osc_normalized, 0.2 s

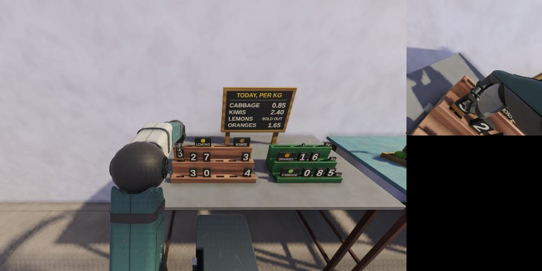R 66 -634 156, -1 -11 -99, 0 -99 11, 7, tips 15 34 124, 23 56 125, 6 55 126. Base. Head -90 28. Camera -60 82 630, 0 -88 -47, -100 0 0

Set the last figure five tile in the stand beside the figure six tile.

[0.000, -0.001, 0.171, 0.021, 0.002, 0.000, 1.00, 0.000, 0.000, 0.000, 0.000, 0.000, 0.000, 0.000, 0.000, 0.000, 0.000, 0.000, 0.000, 0.000, 0.000]
